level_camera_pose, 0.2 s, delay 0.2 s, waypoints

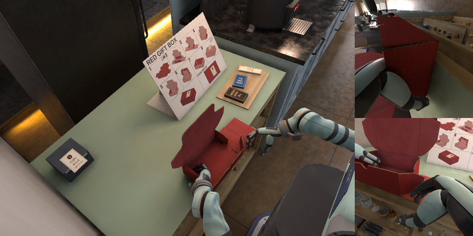R 235 820 489, -43 76 -48, -79 -7 61, 40, tips 12 13 105, 18 66 105, 3 65 105. L -7 827 391, -58 69 44, -60 0 -80, 40, tips 12 -13 104, 18 -65 105, 3 -65 105. Base. Camera 853, -6 78 62, 100 7 0
R559705372457576452421493561040t500500500i500500500m500500500 L498707348442569544440500420040t500500500i500500500m500500500 B500500500

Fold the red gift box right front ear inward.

R559705372457577452421493560040t500501500m500501500 L500702346452578540436500423040t500499500 B500499500
